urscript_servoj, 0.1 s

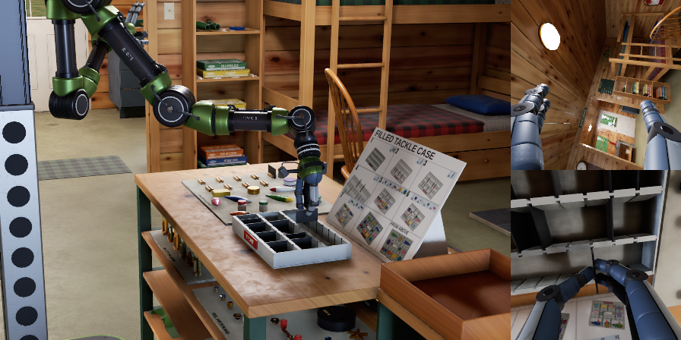R joints 27 32 59 -32 -76 -113, 589 -534 73, 0 9 -100, 1 100 9, 0, tips 0 -9 144, 12 5 146, -12 6 146. L joints 48 -6 143 0 -70 0, 411 586 478, 64 71 29, 19 22 -96, 126, tips 0 75 145, 12 -74 147, -12 -74 147. Torso joints 732. Base. Camera -250 -2331 718, 35 90 -26, 93 -36 1
servoj([0.4758, 0.5538, 1.0333, -0.5575, -1.3278, -1.9694]) # right
rq_move(255) # right
set_thumb([0.000, -0.009, 0.144]) # right
set_index([0.012, 0.005, 0.146]) # right
set_middle([-0.012, 0.006, 0.146]) # right
servoj([0.8439, -0.1122, 2.5018, 0.0067, -1.2188, -0.0057]) # left
rq_move(0) # left
set_thumb([0.000, 0.075, 0.145]) # left
set_index([0.012, -0.074, 0.147]) # left
set_middle([-0.012, -0.074, 0.147]) # left
set_torso([0.732])
set_base([0.000, 0.000, 0.0000])

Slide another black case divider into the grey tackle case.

servoj([0.4756, 0.5553, 1.0162, -0.5598, -1.3138, -1.9608]) # right
set_thumb([0.000, 0.008, 0.136]) # right
set_index([0.012, -0.011, 0.138]) # right
set_middle([-0.012, -0.009, 0.139]) # right
set_base([0.000, 0.000, -0.0001])
